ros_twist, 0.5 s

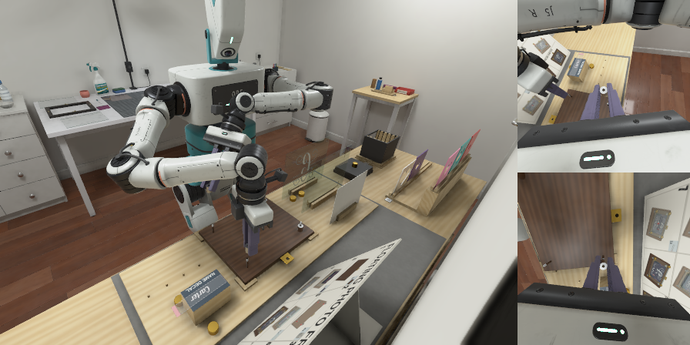R 521 -256 103, 0 0 -100, 96 -27 0, 16. L 347 -262 207, 23 -65 -73, -95 -32 -1, 17. Base. Camera 864 -564 626, -61 58 -53, 68 74 3

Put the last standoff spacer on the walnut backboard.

right_twist: {linear: {x: 0.000, y: 0.000, z: 0.000}, angular: {x: 0.00, y: 0.00, z: 0.00}}
right_gripper: {position: 0.000}
left_twist: {linear: {x: -0.002, y: -0.002, z: -0.179}, angular: {x: 0.00, y: 0.00, z: 0.00}}
left_gripper: {position: 0.000}
cmd_vel: {linear: {x: 0.000, y: 0.000}, angular: {z: 0.000}}
